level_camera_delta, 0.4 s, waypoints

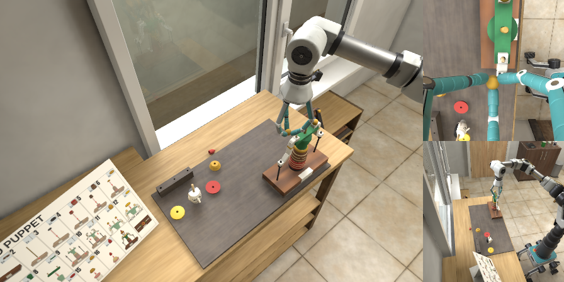R 191 670 592, 0 100 0, 13 0 -99, 13, tips 0 -14 198, 10 6 198, -11 6 198. Base. Camera 950, -5 76 65, 100 7 0

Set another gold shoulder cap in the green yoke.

R520500498500500499487t500508497i489494496m510494495 B500499500
